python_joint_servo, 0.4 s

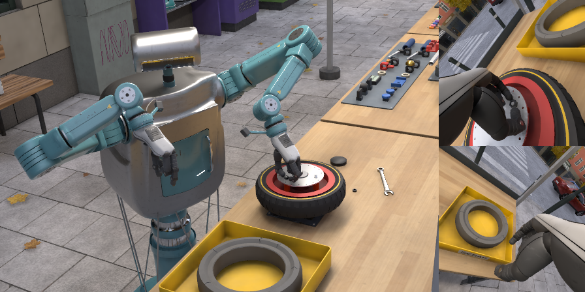R joints 121 64 -71 127 86 -97 61, 448 -258 272, 0 0 -100, 100 -1 0, 32, tips 16 15 124, 15 79 126, 6 44 74. L joints 141 34 -128 128 68 -59 97, 487 131 117, -1 0 -100, -100 4 1, 9, tips 18 -30 106, 18 -64 108, 6 -43 74. Torso joints 225. Base. Camera 1645 -962 1020, -72 53 -44, 62 78 -8
right.servo_j([2.119, 1.122, -1.237, 2.208, 1.500, -1.700, 1.068])
right.gripper.move(0.032)
right.move_thumb(0.016, 0.015, 0.124)
right.move_index(0.015, 0.079, 0.126)
right.move_middle(0.006, 0.044, 0.074)
left.servo_j([2.462, 0.590, -2.228, 2.228, 1.184, -1.031, 1.698])
left.gripper.move(0.009)
left.move_thumb(0.018, -0.030, 0.106)
left.move_index(0.018, -0.064, 0.108)
left.move_middle(0.006, -0.043, 0.074)
torso.move(0.225)
base.move(0.000, 0.000, 0.000)

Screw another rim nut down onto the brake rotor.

right.servo_j([2.119, 1.121, -1.237, 2.208, 1.500, -1.701, 1.068])
right.gripper.move(0.031)
left.servo_j([2.393, 0.262, -2.143, 1.967, 1.595, -1.520, 2.460])
left.gripper.move(0.010)
left.move_thumb(0.018, -0.029, 0.106)
left.move_index(0.018, -0.063, 0.107)
left.move_middle(0.006, -0.044, 0.074)
